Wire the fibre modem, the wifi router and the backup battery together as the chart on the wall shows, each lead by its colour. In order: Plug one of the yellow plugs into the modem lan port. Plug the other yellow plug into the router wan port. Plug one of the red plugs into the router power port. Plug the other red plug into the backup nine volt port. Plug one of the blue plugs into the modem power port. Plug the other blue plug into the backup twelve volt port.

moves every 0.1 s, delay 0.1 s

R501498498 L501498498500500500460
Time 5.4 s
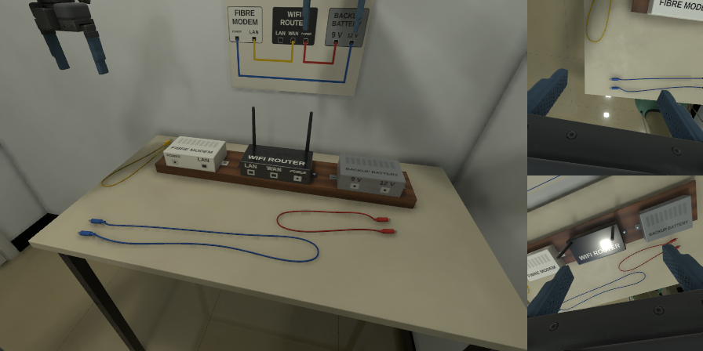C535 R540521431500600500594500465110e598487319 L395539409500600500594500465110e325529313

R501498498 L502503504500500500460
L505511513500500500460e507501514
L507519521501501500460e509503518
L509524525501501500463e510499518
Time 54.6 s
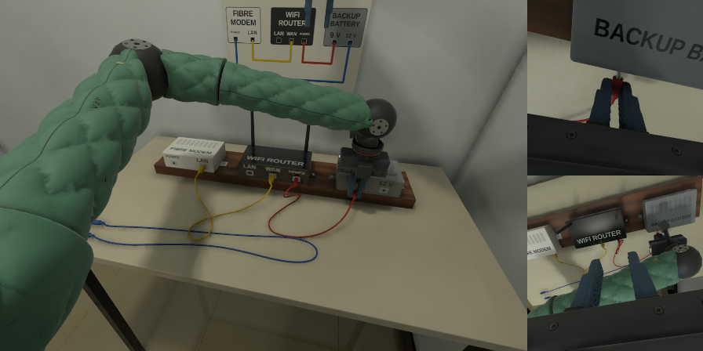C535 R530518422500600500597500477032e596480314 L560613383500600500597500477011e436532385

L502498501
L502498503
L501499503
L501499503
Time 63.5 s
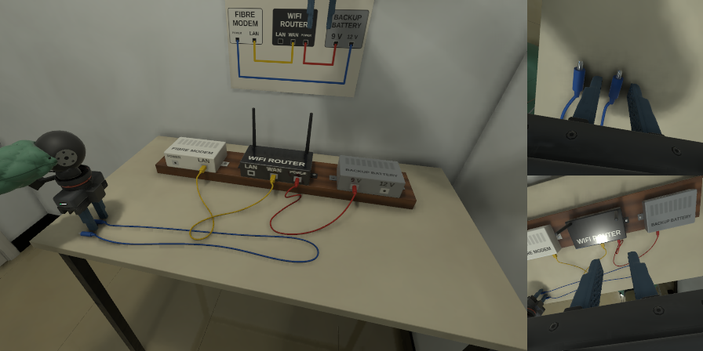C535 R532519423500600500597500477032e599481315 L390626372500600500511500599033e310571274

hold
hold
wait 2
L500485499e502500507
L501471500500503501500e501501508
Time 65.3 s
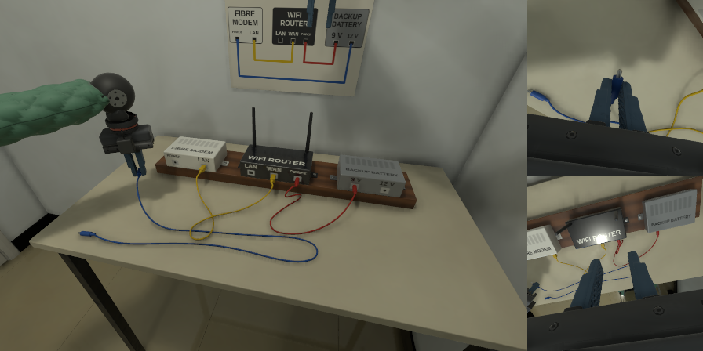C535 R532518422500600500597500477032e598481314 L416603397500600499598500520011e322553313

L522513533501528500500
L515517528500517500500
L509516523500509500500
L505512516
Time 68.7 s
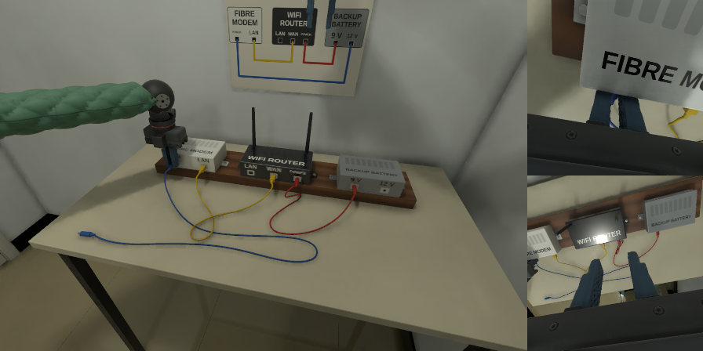C535 R532519423500600500597500477032e598481314 L428613420499600498597501477011e336546335

hold
hold
L502499498501500499500
hold
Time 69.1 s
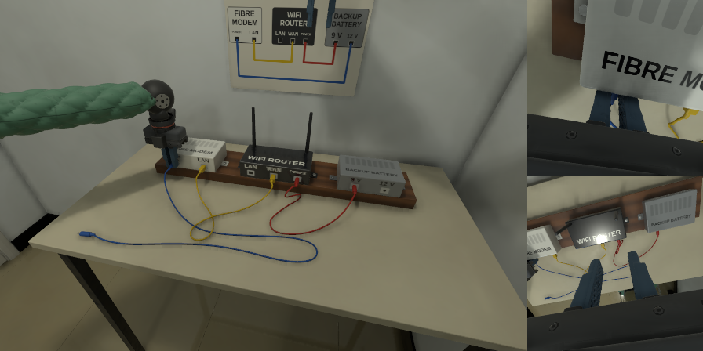C535 R532518422500600500597500477032e598481314 L428613420499600499597501477011e336546335

hold
L500498499500500500500
hold
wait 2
L501498499500500500521
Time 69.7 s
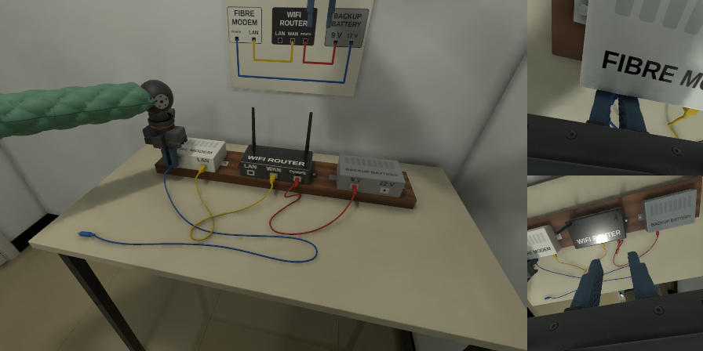C535 R532518422500600500597500477032e598481314 L428613420500600499597500477011e336547334

L501498498
hold
hold
hold
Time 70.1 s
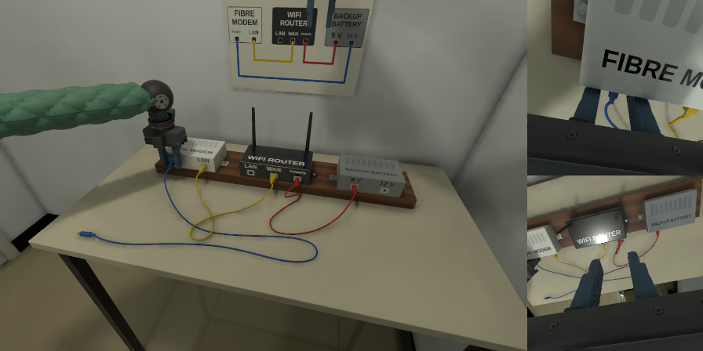C535 R532518422500600500597500477032e598481314 L428613420500600499597500477032e336547334

hold
hold
hold
L500498498
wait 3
L500486493
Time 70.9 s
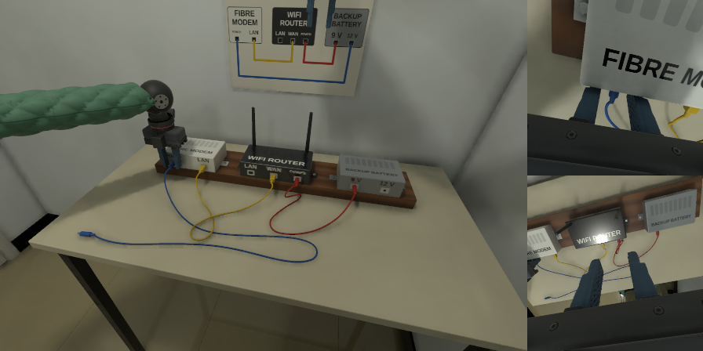C535 R532518422500600500597500477032e598481314 L428613419500600499597500477032e336547334

L497475486501498500500
L488470473501488500500
L479473462500477500500
L474482457500468500500
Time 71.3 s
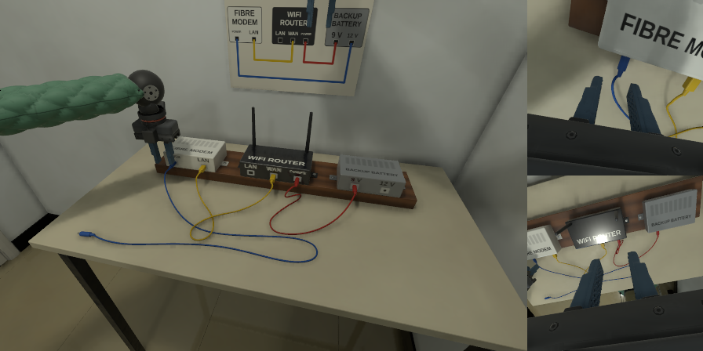C535 R532518422500600500597500477032e598480314 L425605412500600500599500488032e332547329

L472490455500464500500
L472497456499463500500
L471498457499462500500
L471499457500462500500
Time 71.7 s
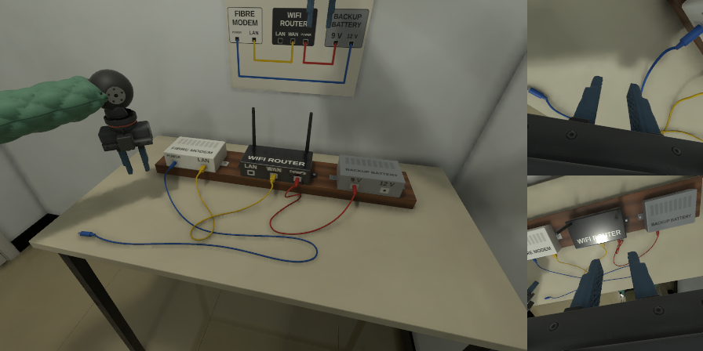C535 R532518422500600500597500477032e598481314 L413601394500600500592500539032e321554311

L471498457500463500500e485522455
L471499456499462500500e485525453
L471500457499463500500e488524453
L472505458499463500500e490523451
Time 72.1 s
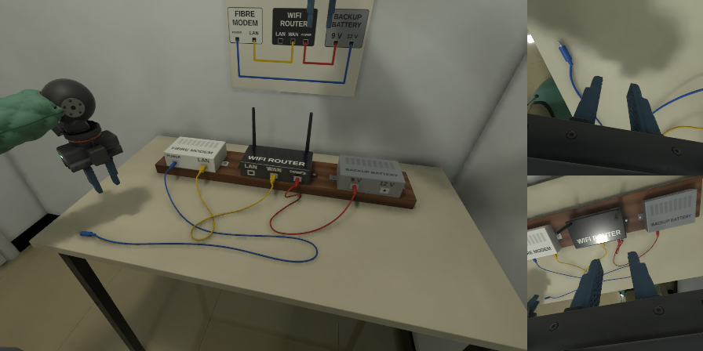C535 R532518422500600500597500477032e599481315 L402601379500600501563499578032e313564290

L474512460500465500500e493520451
L480522468500472501500e495516459
L487529479499482501500e497511472
L494527491500492500500
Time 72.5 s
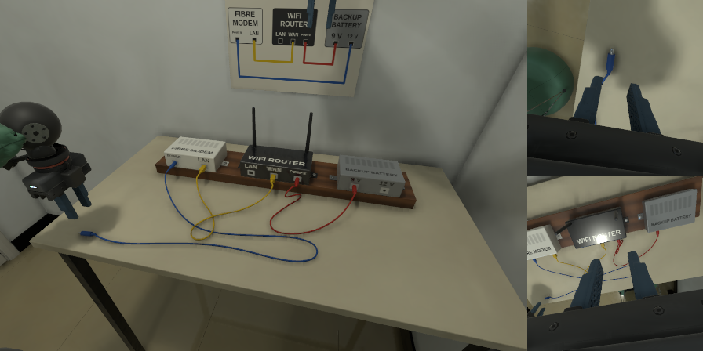C535 R532518423500600500597500477032e599481315 L390609363500600500516500599032e310573269

L498522496500498500500
L500512498
L501502499
hold
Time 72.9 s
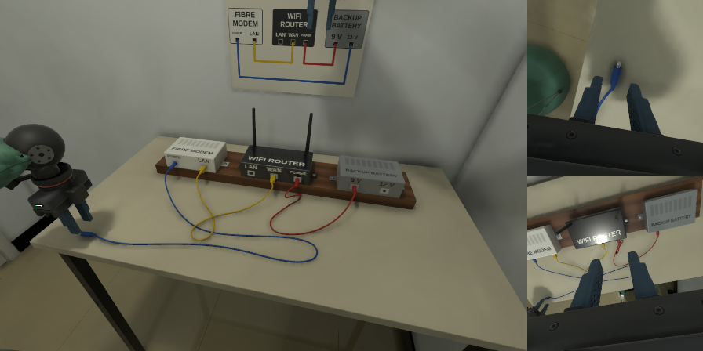C535 R532519423500600500597500477032e599481315 L389617361500600500512500599032e309575264

hold
L500509499
L500519499500499500500
L500520499e500499503
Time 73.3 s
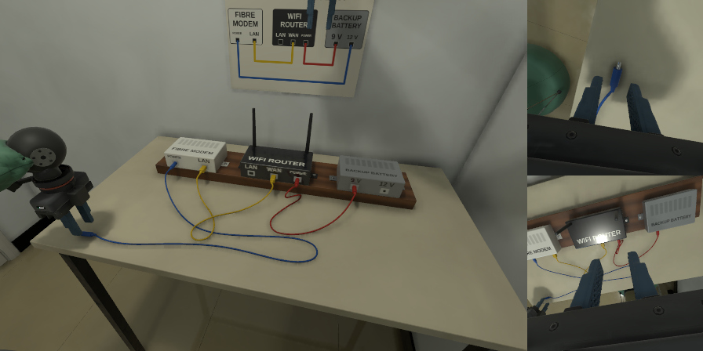C535 R532519423500600500597500477032e599481315 L389620361500600500512500599032e309575264

L500514499e500501503
L501507498
hold
hold
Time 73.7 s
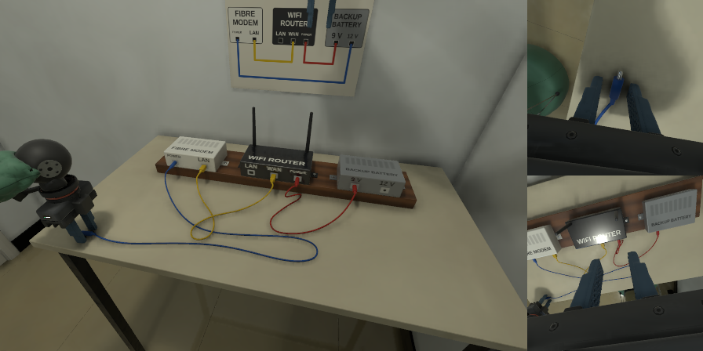C535 R532518423500600500597500477032e598481315 L389625361500600500511500599032e309574263

L500498499500500500468
hold
hold
hold
hold
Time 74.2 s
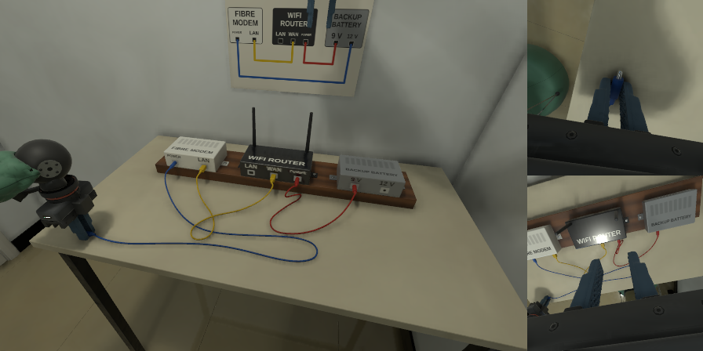C535 R532518423500600500597500477032e598481315 L389625361500600500511500599011e309574263

hold
L501498499
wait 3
L500485499
L502470499
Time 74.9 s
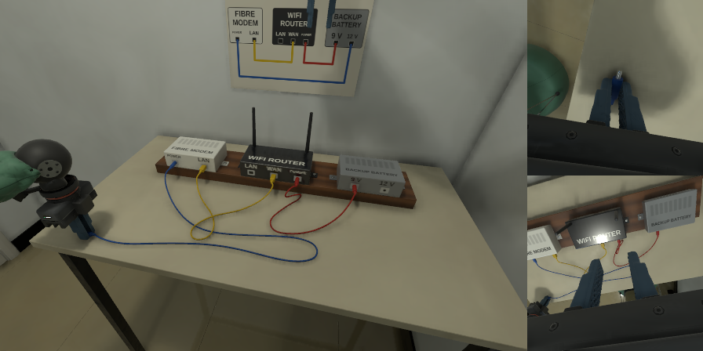C535 R532518423500600500597500477032e598481315 L389625361500600500511501599011e309574264

L508455500500502500500e501497516
L518448500500505500500e501495525
L534454501500509500500e504487541
L549470502500513500500e507479553
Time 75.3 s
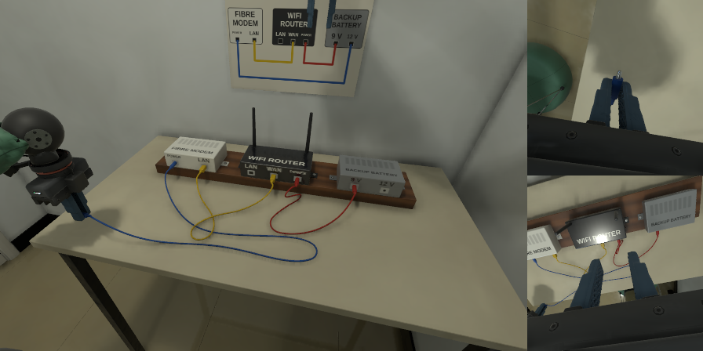C535 R532518423500600500597500477032e599481315 L394607361500600500516500599011e310574268

L560484502500515500500e509473559
L564494502500516500500e513470563
L563498501500517500500
L563499501500517499500
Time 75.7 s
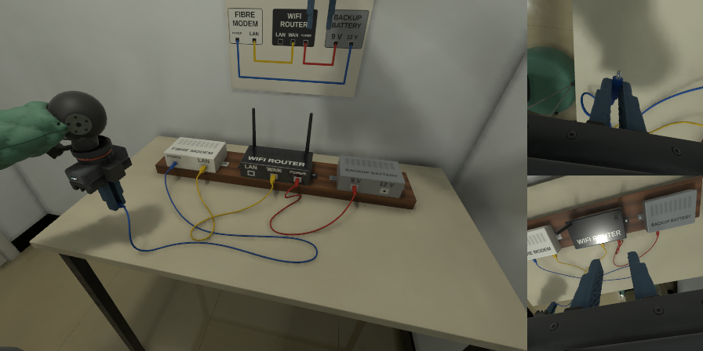C535 R532519423500600500597500477032e598481315 L418602362499600500537500593011e313564291

L563499502500517499500
L563499502500517499500
L565499502500517500500e539467568
L564499502500517499500
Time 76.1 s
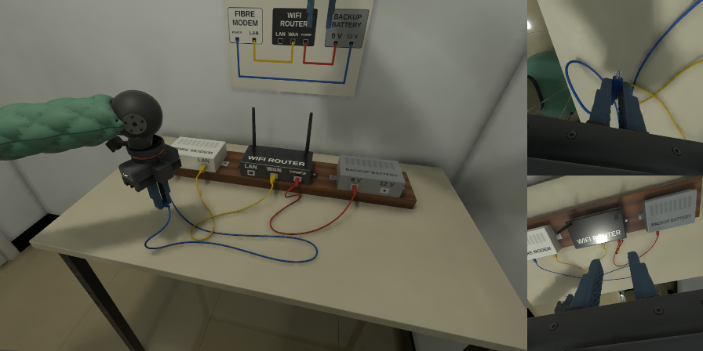C535 R532518423500600500597500477032e598481315 L444602363499600500559500581011e324551317

L564498502500517499500
L563499501500516499500
L564499502500517499500e558479557
L563499502500517499500e558479551
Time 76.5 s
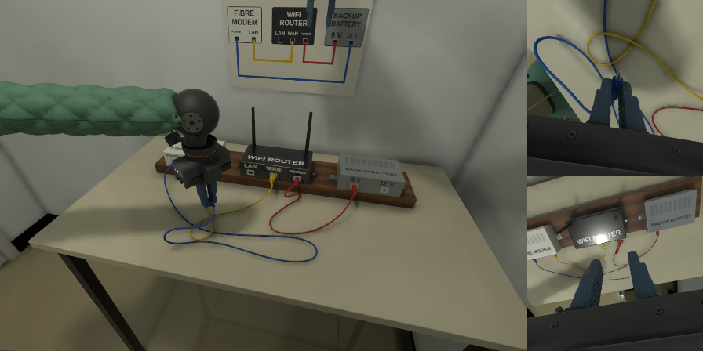C535 R531518422500600500597500477032e598481314 L470602364499600500576501565011e344539343

L564499502500517499500
L563499501501516500500
L562499502501516500500e562490539
L562499502500517499500e563491534
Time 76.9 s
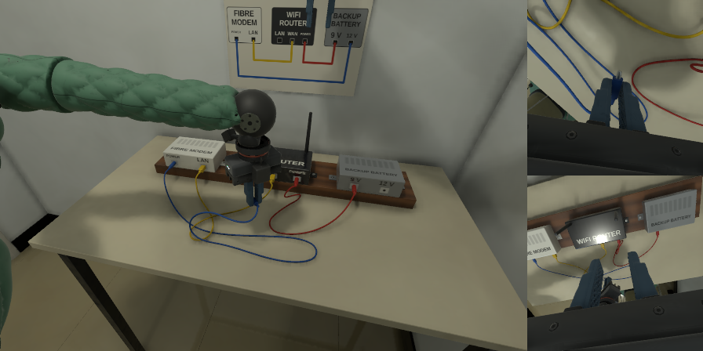C535 R531518422500600500597500477032e597481314 L497602365499600500590501544011e369530363

L562499502500517499500
L563499502500516499500
L563499502500516499500
L563499502501517499500e564501520
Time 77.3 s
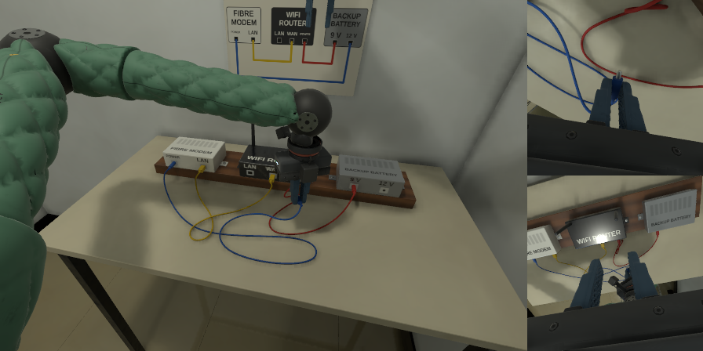C535 R531518422500600500597500477032e597480314 L523602366500600500598500521011e396527376

L562499502501517499500e563501516
L562498502500516500500e564503513
L562499502500516500500e563508511
L562500504501516499500e562510508
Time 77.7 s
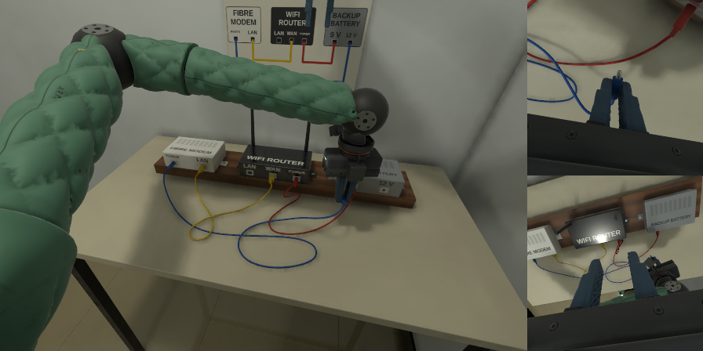C535 R531518422500600500597500477032e597480314 L548602366499600499600501497011e423526382

L562504508501514499500e560513506
L557508512501510499500e556515503
L544514518501506499500e543518502
L528518522500503500500e528520502
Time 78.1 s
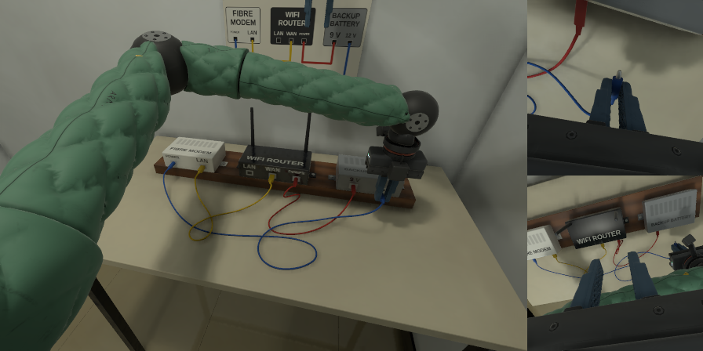C535 R530518422500600500597500477032e596480314 L573605370500600500598500479011e448529384

L513517521500501500500
L505513517
L502508509
hold
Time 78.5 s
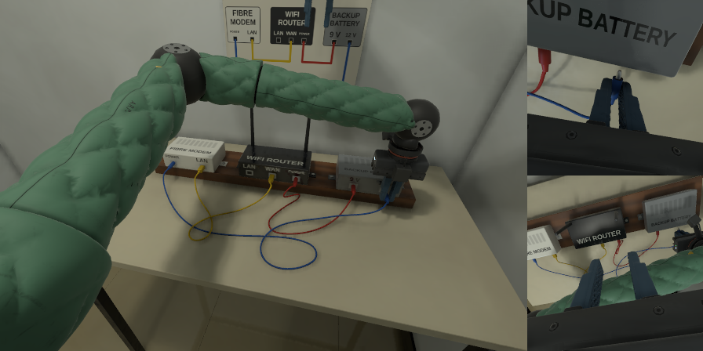C535 R530518422500600500597500477032e596480314 L579613378500600500597500477011e455534384

hold
hold
L500498500
L500498503
L501499504
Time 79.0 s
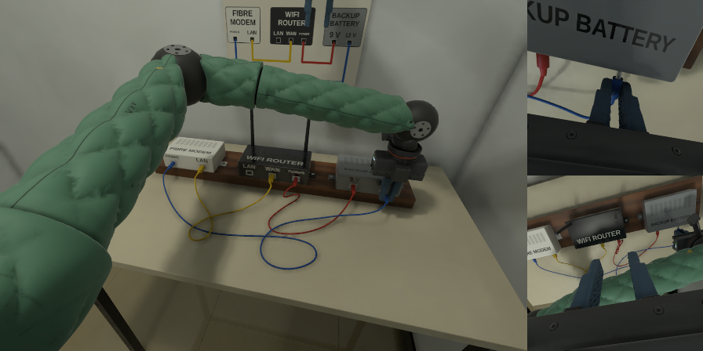C535 R530518422500600500597500477032e596480314 L579613378500600500597500477011e455535385

L501499504
L502499503
L502498503
L501498503
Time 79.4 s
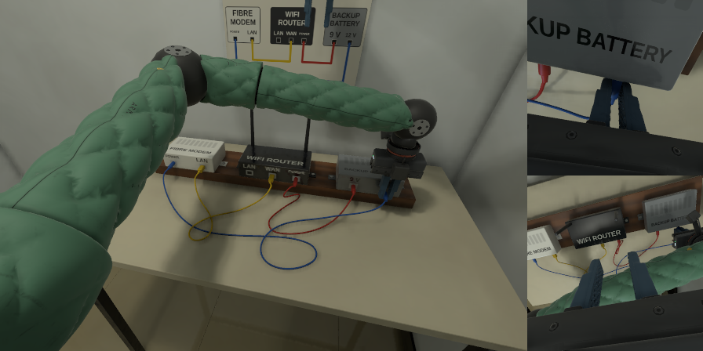C535 R530518422500600500597500477032e596480314 L579613381500600500597500477011e455535385

L501498504
L502498505
L502498506
L502498506
